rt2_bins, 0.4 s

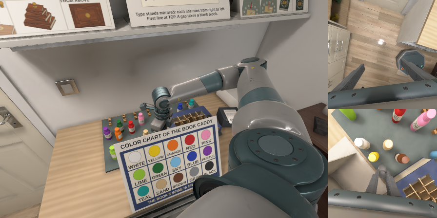R 433 -371 92, 0 0 -100, 34 -94 0, 23. L 436 546 332, 0 0 -100, 0 -100 0, 128. Base. Head -45 42. Camera 113 -58 696, 52 -53 -67, -71 -71 0

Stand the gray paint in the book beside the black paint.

0 123 112 170 128 128 128 255 128 128 128 128 128 128 0 128 128 128 128 128
